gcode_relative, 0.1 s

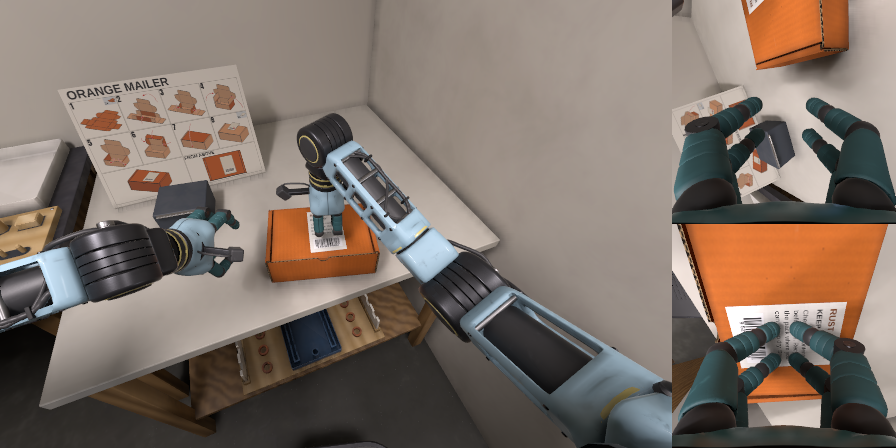R 544 -28 93, 6 0 -100, 100 1 6, 8, tips 18 -11 130, 19 13 131, -19 12 131, -19 -11 130. L 479 166 153, 69 -18 -70, -68 17 -71, 41, tips 18 29 132, 19 -28 131, -19 -29 131, -19 28 131. Base. Head -6 48. Camera 129 -6 565, 66 -7 -74, -10 -100 0

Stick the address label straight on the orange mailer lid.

T1 G91 G1 X-8.7 Y0.0 Z2.1 A0.0 B0.0 C0.0 S7.1
T1 M100 (thumb) 0.0 2.8 -1.3
T1 M100 (index) 0.0 -1.8 -1.1
T1 M100 (middle) 0.0 -2.4 -1.1
T1 M100 (ring) 0.0 2.9 -1.3
T2 G91 G1 X0.0 Y0.0 Z0.0 A0.0 B0.0 C0.0 S40.6
